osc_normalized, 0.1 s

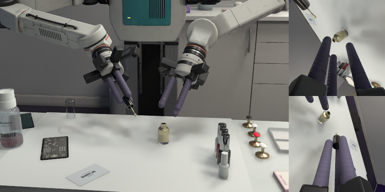R 673 2 854, 70 50 -51, 33 41 85, 19. L 686 126 834, 63 -33 -70, -62 32 -71, 40. Camera 1625 160 1177, -94 -11 -31, -11 99 0

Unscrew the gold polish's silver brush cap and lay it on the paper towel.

[-0.016, -0.029, -0.054, 0.084, -0.033, -0.022, 0.85, -0.043, 0.024, 0.065, 0.000, 0.000, 0.000, 0.31]
